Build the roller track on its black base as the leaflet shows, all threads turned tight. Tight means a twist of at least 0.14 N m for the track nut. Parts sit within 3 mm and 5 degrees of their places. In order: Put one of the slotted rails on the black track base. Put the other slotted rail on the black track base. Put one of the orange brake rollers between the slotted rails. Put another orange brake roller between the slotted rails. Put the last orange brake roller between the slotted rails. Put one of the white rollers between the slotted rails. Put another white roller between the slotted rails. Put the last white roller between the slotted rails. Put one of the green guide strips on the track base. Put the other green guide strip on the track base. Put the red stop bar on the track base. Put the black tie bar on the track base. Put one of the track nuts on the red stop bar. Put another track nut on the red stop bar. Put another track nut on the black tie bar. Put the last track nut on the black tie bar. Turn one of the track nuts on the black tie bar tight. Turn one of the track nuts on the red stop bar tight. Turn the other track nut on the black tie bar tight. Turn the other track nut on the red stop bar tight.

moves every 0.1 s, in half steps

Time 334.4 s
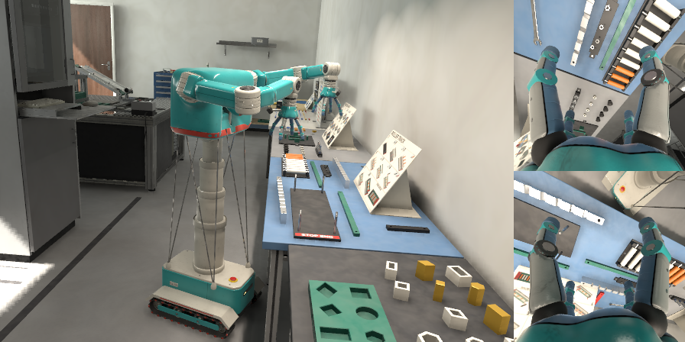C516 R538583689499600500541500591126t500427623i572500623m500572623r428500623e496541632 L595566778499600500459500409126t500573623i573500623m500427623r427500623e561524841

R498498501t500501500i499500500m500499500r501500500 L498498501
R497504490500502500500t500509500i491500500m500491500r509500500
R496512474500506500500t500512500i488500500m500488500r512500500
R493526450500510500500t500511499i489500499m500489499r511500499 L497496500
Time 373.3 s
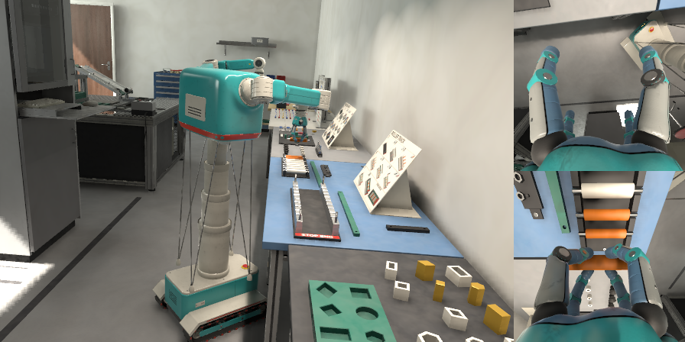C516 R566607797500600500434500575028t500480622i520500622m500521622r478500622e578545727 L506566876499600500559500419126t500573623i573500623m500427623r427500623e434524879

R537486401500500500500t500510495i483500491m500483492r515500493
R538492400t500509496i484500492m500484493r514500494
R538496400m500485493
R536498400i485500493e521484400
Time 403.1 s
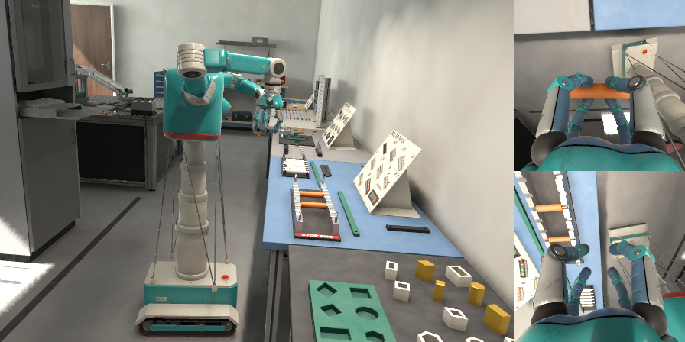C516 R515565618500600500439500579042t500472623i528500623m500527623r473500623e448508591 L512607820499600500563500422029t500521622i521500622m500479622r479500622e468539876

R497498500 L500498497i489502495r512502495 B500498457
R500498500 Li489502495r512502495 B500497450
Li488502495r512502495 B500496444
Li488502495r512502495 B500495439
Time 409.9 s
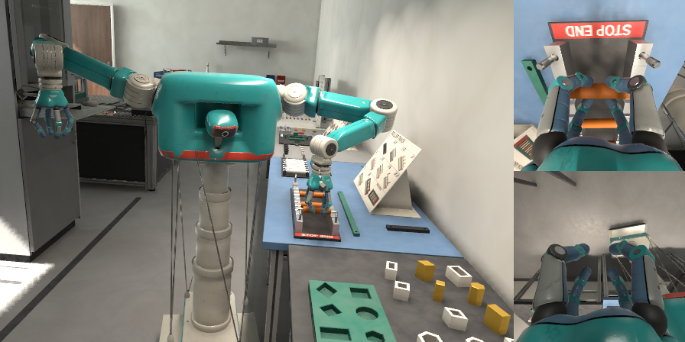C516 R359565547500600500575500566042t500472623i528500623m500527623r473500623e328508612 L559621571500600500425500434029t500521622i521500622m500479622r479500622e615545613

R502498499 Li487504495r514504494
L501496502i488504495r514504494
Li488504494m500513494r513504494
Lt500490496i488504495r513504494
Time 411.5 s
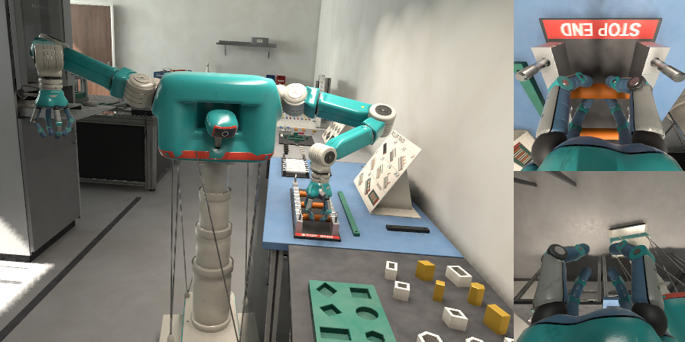C516 R359565547500600500575500566042t500472623i528500623m500527623r473500623e328508612 L560627571501600500426501433029t500521622i521500622m500479622r479500622e614550612

Lt500500501i500500501m500501500r501500500
Lt500501500i501500500m500499500r499500500
Lt500502500i503500500m500498500r497500500
Lt500503499i503500499m500497499r497500499
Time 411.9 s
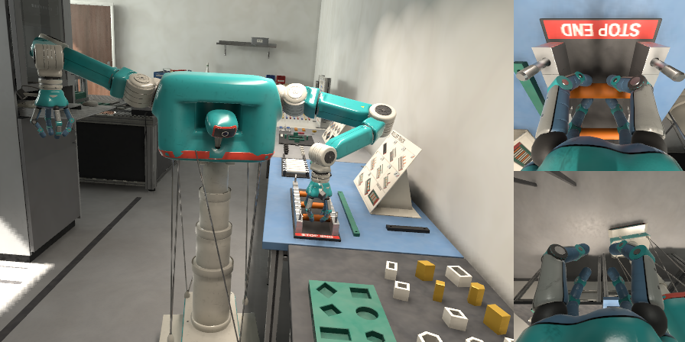C516 R359565547500600500575500566042t500472623i528500623m500527623r473500623e328508612 L560627571501600500426501433033t500523623i523500623m500477623r477500623e614550612

Lm500497500r497500500
Lt500502500i502500500r498500500
hold
Lt500502501i502500501m500499501r498500501
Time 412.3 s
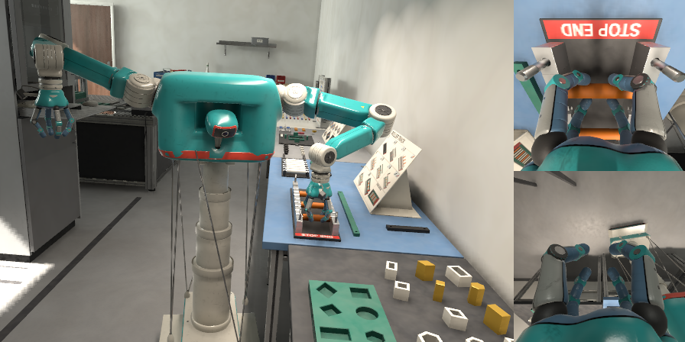C516 R359565547500600500575500566042t500472623i528500623m500527623r473500623e328508612 L560627571501600500426501433038t500526622i526500622m500474622r474500622e614550612

L498486501m500498501
L498464501
L500440500i501500500m500499500r499500500
L500420500500498500500
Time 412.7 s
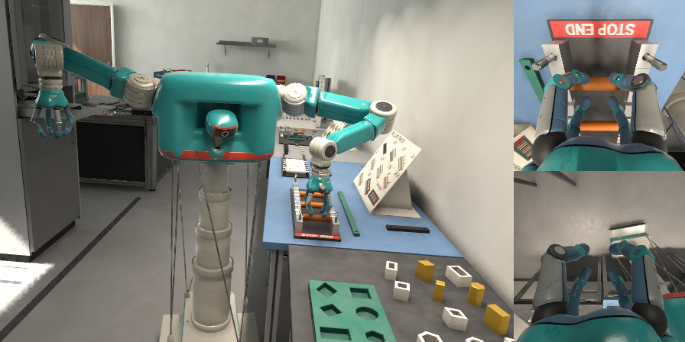C516 R359565547500600500575500566042t500472623i528500623m500527623r473500623e328508612 L560621571501600500426501433041t500527623i527500623m500473623r473500623e615546613

L500420500
L500436500
L500460500
L500480500
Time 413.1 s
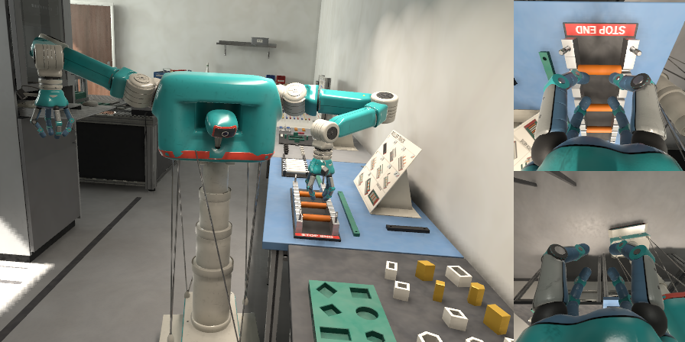C516 R359565547500600500575500566042t500472623i528500623m500527623r473500623e328508612 L560608571502600500426501432041t500527623i528500623m500472623r472500623e615538614

hold
hold
hold
hold
hold
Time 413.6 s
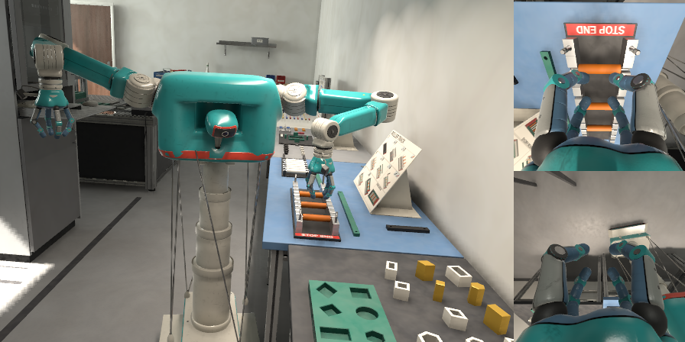C516 R359565547500600500575500566042t500472623i528500623m500527623r473500623e328508612 L560607571501600500426501432041t500527623i528500623m500472623r472500623e615538614

L498500501
hold
hold
hold
R503498500 L503498500 B500499503
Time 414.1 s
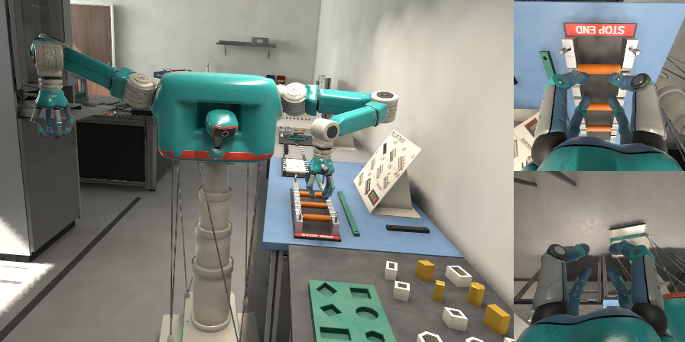C516 R359565547500600500575500566042t500472623i528500623m500527623r473500623e328508612 L559607571501600500426501432041t500527623i528500623m500472623r472500623e615538614

B500499513
L501498502 B500499528
B500499542
L500498503 B500500553
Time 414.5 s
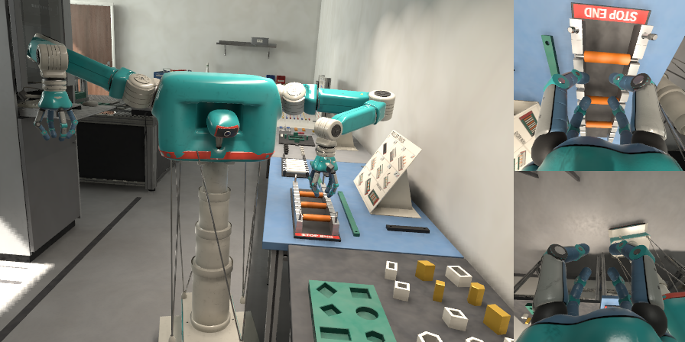C516 R366565538500600500569500572042t500472623i528500623m500527623r473500623e330508602 L564607579501600500432501426041t500527623i528500623m500472623r472500623e616538624

R502498499 L501498502 B500501563
R503498498 B500503572
B501504576
B501506577
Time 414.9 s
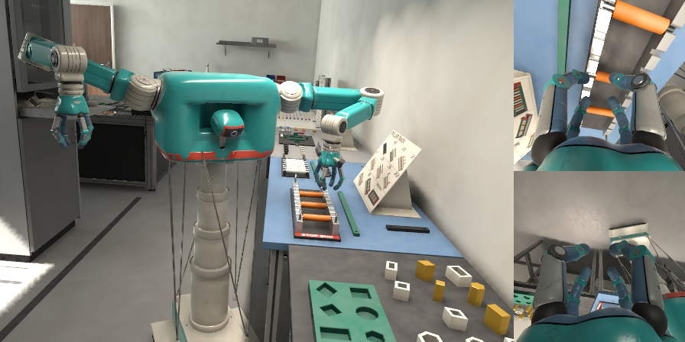C516 R387565519500600500554500584042t500472623i528500623m500527623r473500623e337509575 L572607599501600501448501414041t500527623i528500623m500472623r472500623e614538652

B501507576
B501509571
B501511562
B500513550
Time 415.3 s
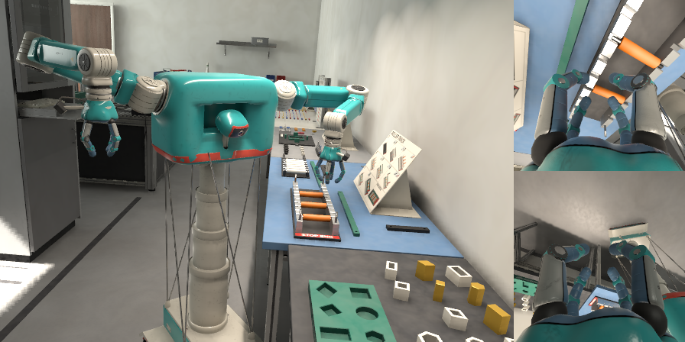C516 R410565504500600500536500593042t500472623i528500623m500527623r473500623e351509549 L576607619501600501466501406041t500527623i528500623m500472623r472500623e606538680

R498498501 B500514539
B501516529
R498498501 B501517515
R497498500 L500498497 B494517510
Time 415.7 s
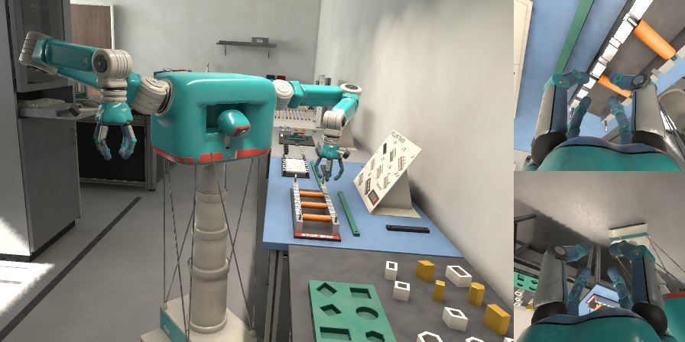C516 R418565500500600500530500595042t500472623i528500623m500527623r472500623e358508539 L576608625501600501472501404041t500527623i528500623m500472623r472500623e601538691

R495496504 B481517521
R494494509 L494494509 B466514551
B455512574
R501496502 B447511585
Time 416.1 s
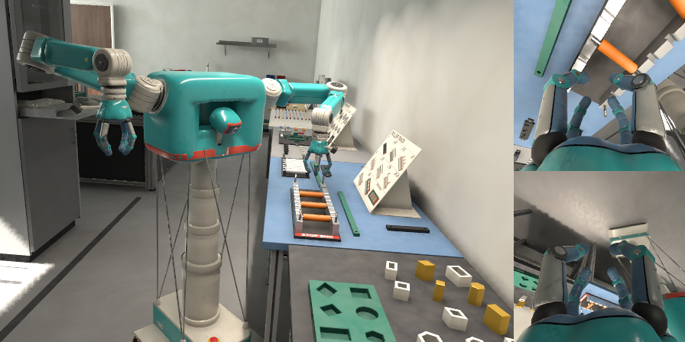C516 R416564510500600500523500597042t500472623i528500623m500527623r472500623e354508544 L565607646501600501479501402041t500527623i528500623m500472623r472500623e590538708

R503500498 L502498499 B443511591
B445511591
R498498501 L498498501 B451512584
B460513575
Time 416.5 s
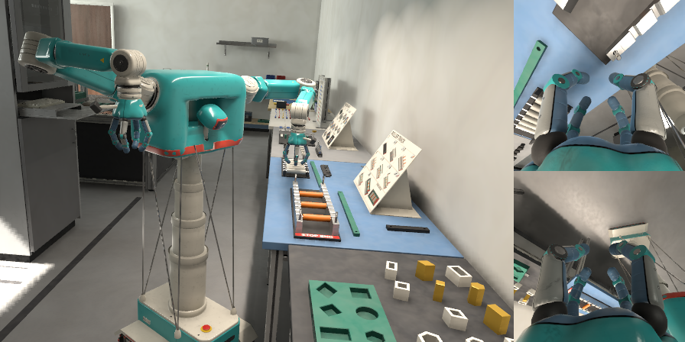C516 R423565519500600500507500600042t500472623i528500623m500527623r472500623e355509543 L548607678501600501495501400041t500527623i528500623m500472623r472500623e560537744

B473513561
B486513544
R502500496
L503500498
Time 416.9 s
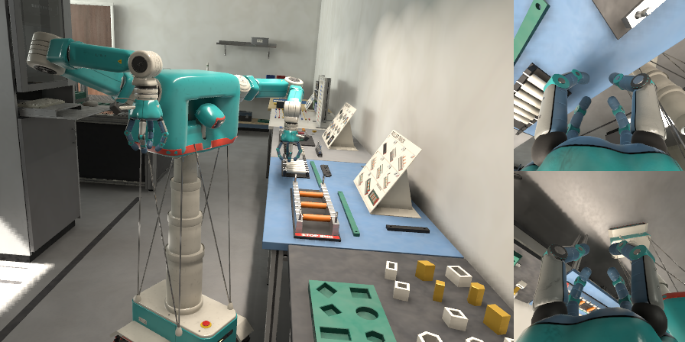C516 R433565521500600500498500600042t500472623i528500623m500527623r472500623e362509539 L543607690501600501504501400041t500527623i528500623m500472623r472500623e546537760

R494498499 L499496496
hold
hold
R500498500
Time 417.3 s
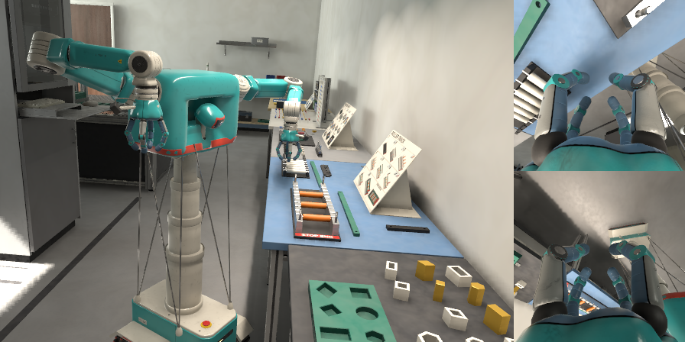C516 R432565521500600500498500600042t500472623i528500623m500527623r472500623e363508539 L543607690501600501504501400041t500527623i528500623m500472623r472500623e546538760

hold
hold
hold
L504500522500506500500 B500500500
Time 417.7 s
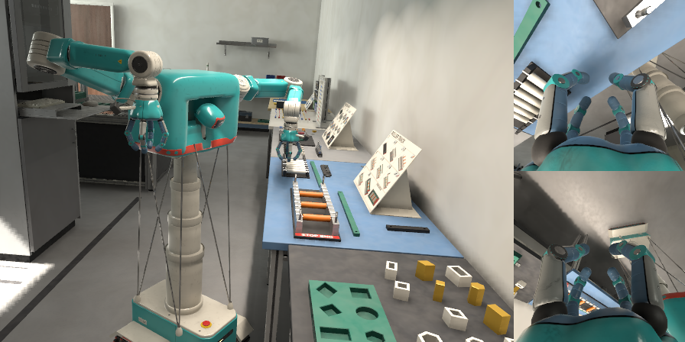C516 R432565521500600500498500600042t500472623i528500623m500527623r472500623e363508539 L543607690501600501504501400041t500527623i528500623m500472623r472500623e546538760

L509504546500512500500
L514510574500520500500
L514512594500526500500
L518512606499530498500
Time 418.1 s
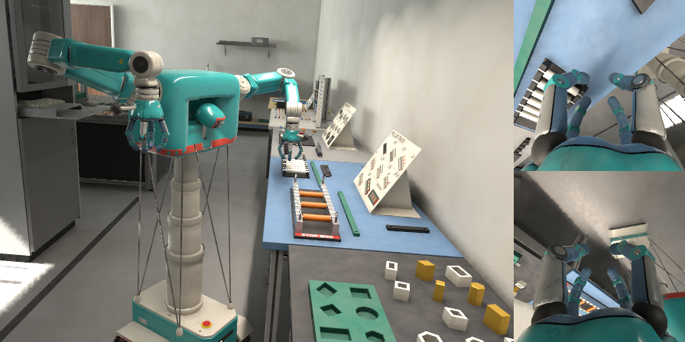C516 R432565521500600500498500600042t500472623i528500623m500527623r472500623e363508539 L546610707501600501488501401041t500527623i528500623m500472623r472500623e537529770

L521512606499530498500
L521514606500530500500
L519514607500530500500
L520512609500530500500
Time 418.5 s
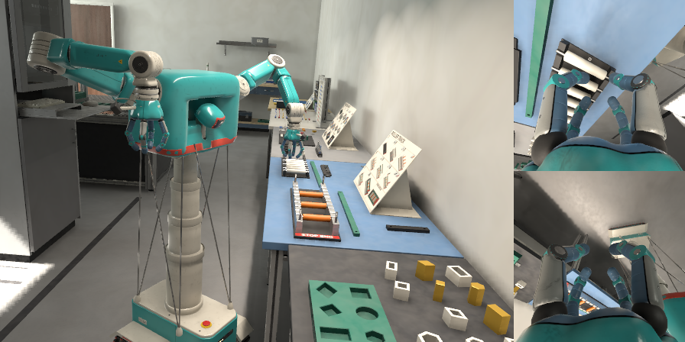C516 R432565521500600500498500600042t500472623i528500623m500527623r472500623e363508539 L550613730501600500466500406041t500527623i528500623m500472623r472500623e523514777

L520512609500532500500
L519514607500532500500
L519514607502530499500
L520512609503530500500
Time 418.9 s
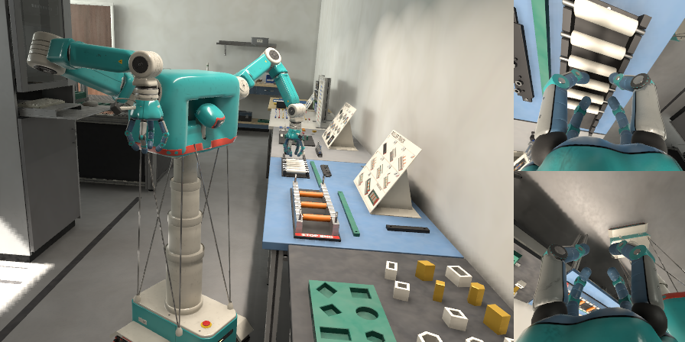C516 R432565521500600500498500600042t500472623i528500623m500527623r472500623e363508539 L554617753500600500446500416041t500527623i528500623m500472623r472500623e517506777

L517512609503532500500
L517514604500532500500
L516512597501530502500
L514510577503524500500
